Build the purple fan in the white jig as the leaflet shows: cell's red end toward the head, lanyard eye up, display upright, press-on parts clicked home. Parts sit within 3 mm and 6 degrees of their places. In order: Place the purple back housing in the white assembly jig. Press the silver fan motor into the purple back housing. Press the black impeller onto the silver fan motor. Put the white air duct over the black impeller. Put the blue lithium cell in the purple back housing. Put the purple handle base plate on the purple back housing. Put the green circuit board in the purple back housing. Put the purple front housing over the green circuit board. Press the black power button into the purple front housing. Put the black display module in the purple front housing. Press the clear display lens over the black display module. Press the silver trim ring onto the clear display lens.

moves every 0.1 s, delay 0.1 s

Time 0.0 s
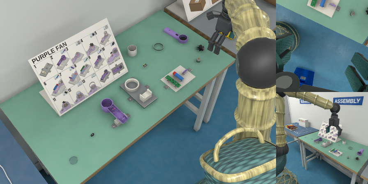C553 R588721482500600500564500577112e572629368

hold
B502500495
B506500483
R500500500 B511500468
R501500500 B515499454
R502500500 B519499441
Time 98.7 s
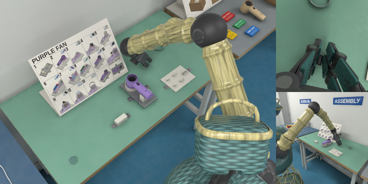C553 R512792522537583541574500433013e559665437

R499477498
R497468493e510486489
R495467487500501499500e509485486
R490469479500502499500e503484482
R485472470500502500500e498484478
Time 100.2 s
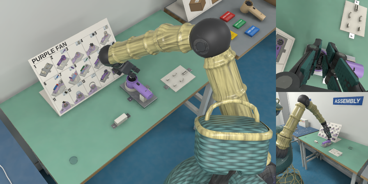C553 R496771486541583537568500426013e553651412

hold
hold
R501502499505500501500
R501503498510500502500
R501503497512500502500e485495477
R501504498510500502500e491497487
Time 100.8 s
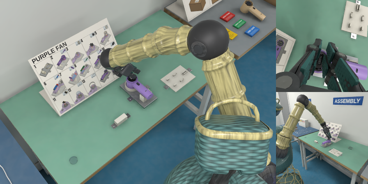C553 R496773486540581543567506426013e550650408

R501505499506500501500e499500499
R500504499e504502507
R500503499e503502506
R500502500e500501503
R499501498e499500500
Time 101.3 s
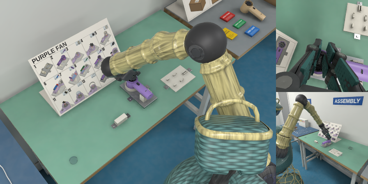C553 R496775485539577551567515428013e549650406

R499501497e499500499
R499501496e500500498
R500501497499500500500
R500501499495501500500
R500501501490501499500
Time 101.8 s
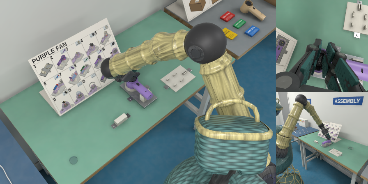C553 R496775484538577551567515428013e549650406

R501502503488500499500
R501502503489500499500
R500501502493500499500
R500502502
R500501501500500500500
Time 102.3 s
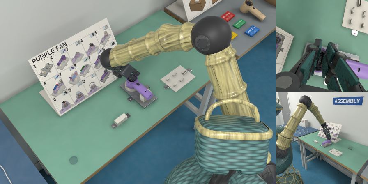C553 R496776486540584537567501426013e555653417

hold
hold
R501500500500500500510
R501500500500500500505
hold
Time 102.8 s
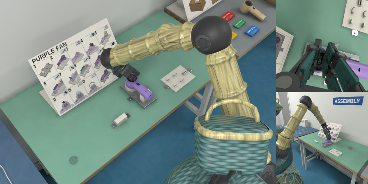C553 R496776486540584537567501426013e556653417

hold
hold
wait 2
R499488498e506496499
R496479494500498500505e511492496
R489484482498492501500
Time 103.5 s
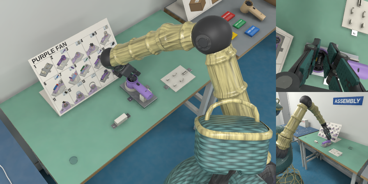C553 R496774486540584537567501426018e556652417

R481496470495487502510
R476503465494484503500e508495497
R476504464494483503505e508496499
R477504463494483503500e507498500
R476504463494483503505e507499502
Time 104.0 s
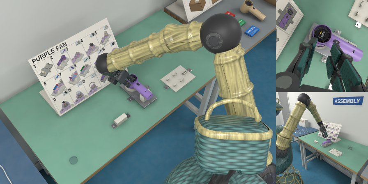C553 R487771472530588538581498441032e561649414

R476504463494483503500e506500505
R477505463494484503504e504501506
R476505463494484502500e502503507
R476505463494483502505e500505508
R476504463493483502500e499506509
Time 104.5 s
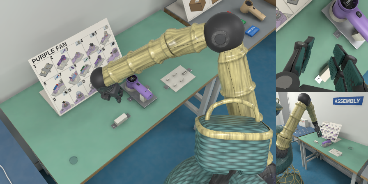C553 R473774450512593535596497473043e563649416

R477504463493483501505e497508511
R476504463493483500500e494510512
R476505463493483500505e492511512
R476504464494484500500e490512512
R477504464494484500505e488513512
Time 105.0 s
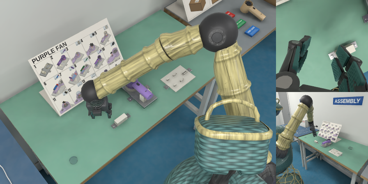C553 R460776429502597525600497506059e560653420

R477505463493483499500e486514512
R477505463493483499504e483516512
R477505463494484499500e481518511
R477504464494484498505
R477505463493483498500
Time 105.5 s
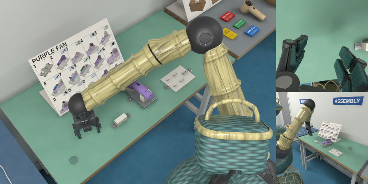C553 R449778410498599515594497534068e551661426

R477505463493483498505e477521508
R478504464494484498500e476522506
R479505466495485498500e476521504
R485509476496489499500
R492512488497495500500
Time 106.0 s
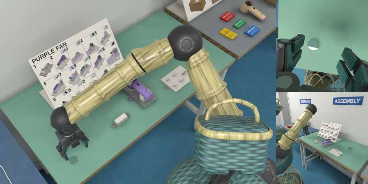C553 R436781388500600503577498564079e537672428

R498508496
hold
R500499499500500500500
R500499500
R500502500500500500476
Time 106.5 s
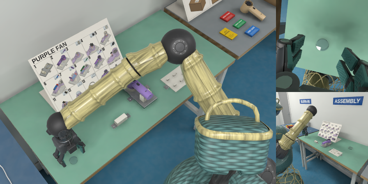C553 R434784384500600500574500568079e534675429

R501509501
R501516501500500500473
R500517500
R500515500e495507503
R500512500
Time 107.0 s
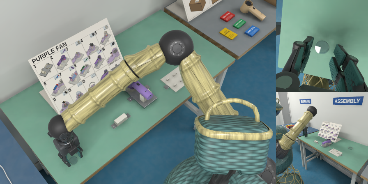C553 R434790385500600500574500568046e532676428

R500510501
R500506500
hold
hold
R500499500500500500490
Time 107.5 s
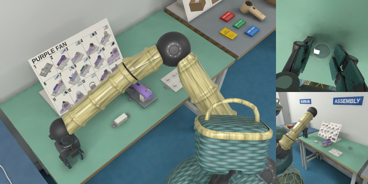C553 R434794385500600500574500568046e530679429

hold
hold
hold
R500500499500500500493
hold
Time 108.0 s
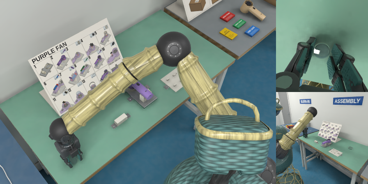C553 R434794385500600500574500568033e531678429

R501502500500500500497
R500502500500500500490
hold
R500502499500500500509
hold
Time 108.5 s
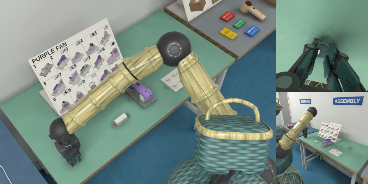C553 R434793385500600500574500568019e531678429

hold
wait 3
R500501500
R500500500500500500518
hold
hold
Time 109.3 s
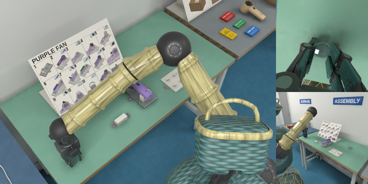C553 R434793385500600500574500568035e531678429

hold
R500498500500500500519
R500490500
R500481500500500500522e508495501
R500478500
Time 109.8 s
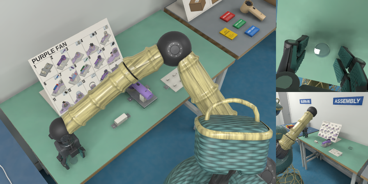C553 R434792385500600500574500568065e531677429

R500481500
R500488500
hold
hold
hold
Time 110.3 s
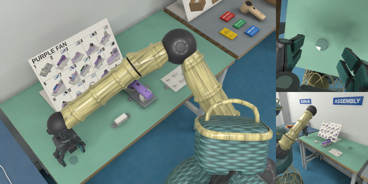C553 R434784385500600500574500568080e534674428

R500509499500500500476
R500518500500500500467
R500520500e493509504
R500516500500500500489
R500512500
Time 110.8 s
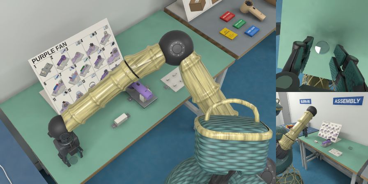C553 R434790385500600500574500568047e532677429

R500510500
R500506500
hold
hold
R500500499500500500490
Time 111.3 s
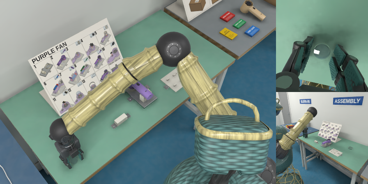C553 R434794385500600500574500568046e530679429

hold
R500500500
hold
R500500500500500500493
hold
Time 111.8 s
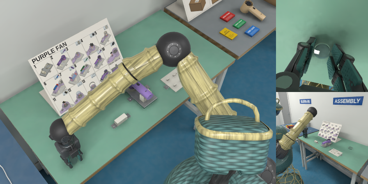C553 R434794385500600500574500568036e530679429

hold
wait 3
R504491505
R508483512
R516482526e526494517
R524487538e534497525
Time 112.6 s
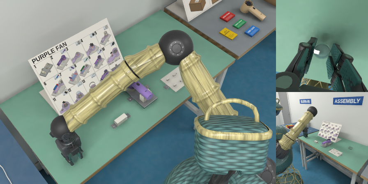C553 R436791387500600500574500568032e534677430

R527490544e538497526
R528490544e538497523
R527490544e538497521
R527490544e537498519
R527490544e538499518
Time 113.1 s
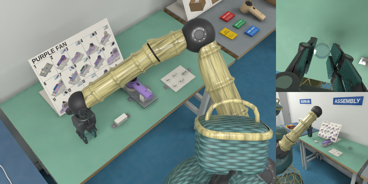C553 R450785410500600500574500568032e554675444

R527490544e538501517
R527490544e538502516
R527490544e537502514
R527490543e536502512
R527489544e536503511
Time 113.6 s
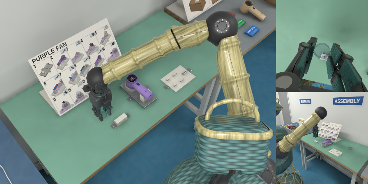C553 R464779435500600500574500568032e575676453

R528489544e535504510
R528490544e534505509
R527490543e532506508
R526490543e531506507
R527490544e529506506
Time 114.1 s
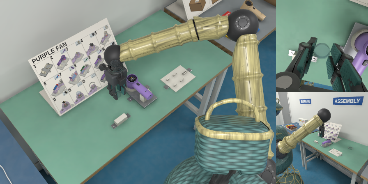C553 R479773460500600500574500568032e595679459

R526490543e527507505
R524493540e524508505
R521499535
R513507521
R505512508
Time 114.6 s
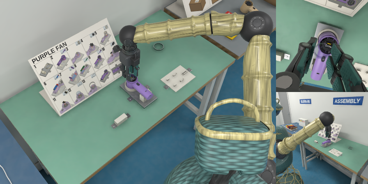C553 R493769482500600499574500568032e609683463

R501510502
hold
hold
hold
hold
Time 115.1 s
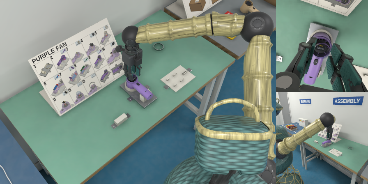C553 R495773485500600500574500568032e609685464

hold
R499505498
R498510497
R498511498
R499508499e500505503
R500504499
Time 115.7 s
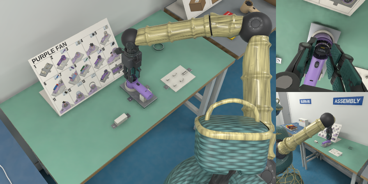C553 R494777484500600500574500568032e608685464

hold
hold
R500501500500500500510
R500500500500500500507
hold
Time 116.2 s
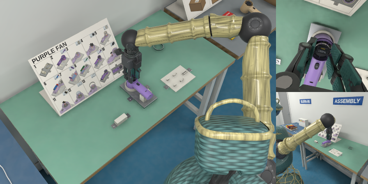C553 R494777484500600500574500568035e608686465

R500499499
hold
hold
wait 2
R500498500
R500496500500500500490
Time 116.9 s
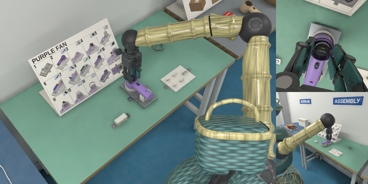C553 R494777484500600500574500568040e608686465

R500496500
R500497500
hold
hold
R500499499500500500484
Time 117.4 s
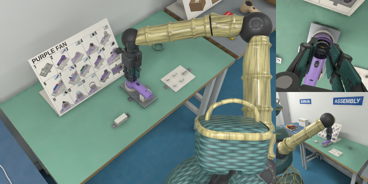C553 R494776484500600500574500568030e609685464

hold
R499500500
hold
R500501500
R500502499
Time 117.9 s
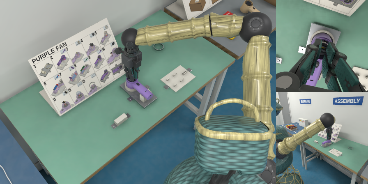C553 R494776484500600500574500568014e609685464

R500503499
R500506500
R500507500
R500508500500500500497
R500511500
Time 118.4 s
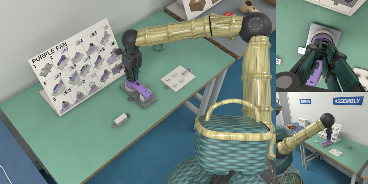C553 R494777484500600500574500568014e608686464

R500511500
hold
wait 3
R500498500e502501501
R501486503500501500508e504498499
R507481514500506500500e508496497
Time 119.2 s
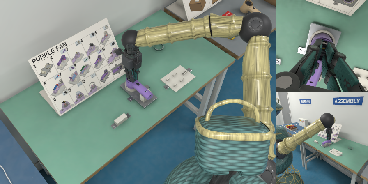C553 R494777484500600500574500568011e608686464

R514484526500512500515e511497498
R519496536500515500500e512502501
R521504541500517500510e510506503
R521506542500517500500e508507503
R521505542500518500510e507507504
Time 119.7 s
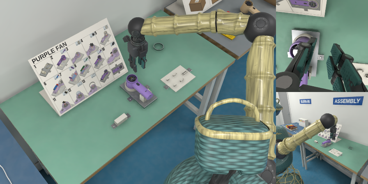C553 R502772499500600500587500550040e614686464

R522505542500518500500e506507504
R522506543501518500510e504507504
R521506542501517500500e503508504
R521505542501517500511e501508505
R521505541501518499500e500510506
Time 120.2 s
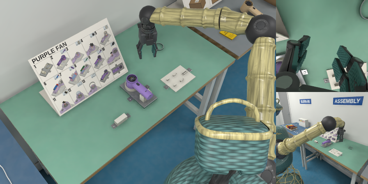C553 R513775523500600499598500518060e617691467

R522505542501518499510e498510506
R522506543500518500500
R521506541500517500509
R519508538501516500500
R516511532501513500500
